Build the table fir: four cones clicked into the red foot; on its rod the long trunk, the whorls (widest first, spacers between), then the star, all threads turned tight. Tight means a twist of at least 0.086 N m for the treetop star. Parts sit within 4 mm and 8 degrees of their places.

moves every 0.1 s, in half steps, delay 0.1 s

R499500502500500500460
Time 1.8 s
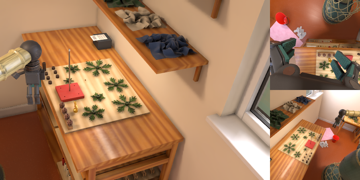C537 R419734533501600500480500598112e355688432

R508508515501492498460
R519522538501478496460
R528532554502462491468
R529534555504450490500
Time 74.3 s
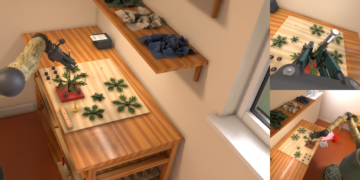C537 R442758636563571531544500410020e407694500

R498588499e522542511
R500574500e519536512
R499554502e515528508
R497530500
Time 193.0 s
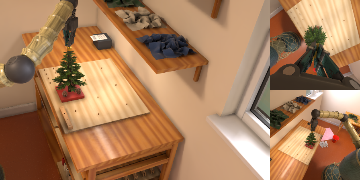C537 R440721636500600500595500467006e410695523

R499506502
hold
R500506500499500502500
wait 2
R500506500499544502500e496492499
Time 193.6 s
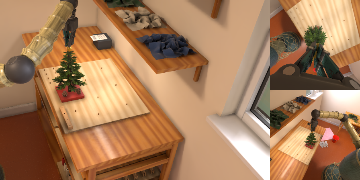C537 R440722636500600500595500467006e410695523

R500506500499588502500
R500506500497604500500e483470498
R500508500497606500500
R500508500497606500500e482470500
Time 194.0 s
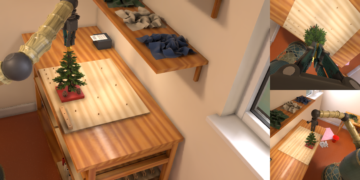C537 R440722636500600501566500425006e408691523

R500508500499606502500e483472501
R500508500499606502500e480468501
R499508502497606500500e478466504
R499508502497606500500e476466506
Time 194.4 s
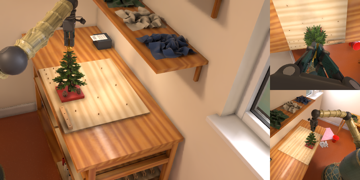C537 R440722636500600501493501400006e404684522

R500510500499606502500e473464506
R500508500500606500500e472464505
R500508500498608499500e472464507
R500508500499606502500e469462510
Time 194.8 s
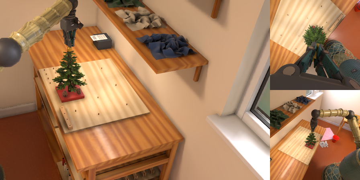C537 R440722636500600500424500436006e398676524

R500508500499608502500e467460513
R500508500497606500500e466462515
R500508500498606499500e463460518
R500508500498606499500e462460519
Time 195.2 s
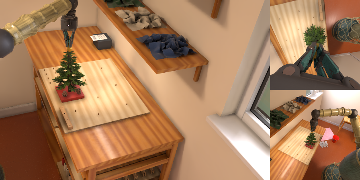C537 R440722636500600500400500510006e391667526

R500508500497606500500e460462524
R500508500499608502500e458462527
R500508500499608502500e455462530
R500506500497606500500e454464534
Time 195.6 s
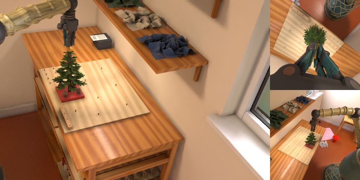C537 R440722636500600501437499578006e382659530

R500506500497606500500
R501506498499608502500
R501506498499608502500e452470543
R501506498499606502500
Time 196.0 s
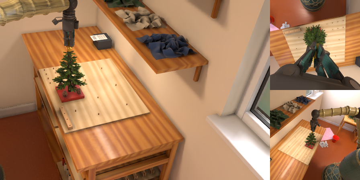C537 R440722636500600501512500599006e371651538

R501506498500606500500e449474549
R500506500498608499500
R501504498497606500500e448480556
R501504498497606500500
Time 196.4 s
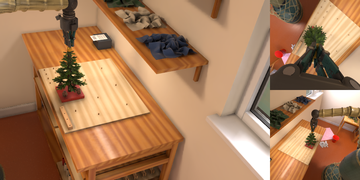C537 R440723636500600501580500561006e360645549

R501504498498606499500e447488560
R500504500498608499500
R501504498498606499500
R500504497498598499500e453500563
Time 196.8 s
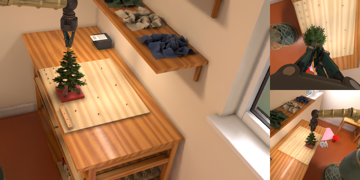C537 R440723636500600501599501485006e349642561

R498504499498592499500e468502546
R501502498497566500500
R500502497499530502500
R498502499500508500500
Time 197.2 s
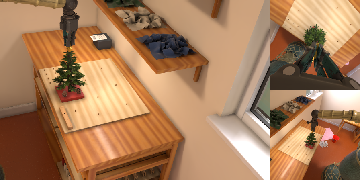C537 R440723636500600500571500429006e342643571

hold
R500500500
hold
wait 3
R500502500500496500540
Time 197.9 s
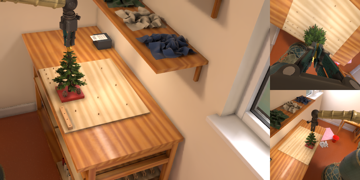C537 R440723636500600500568500427006e341643572

R500502500500488500540
R500502500500470500540
R500500500498452499540
R500498500500426500524e535498454
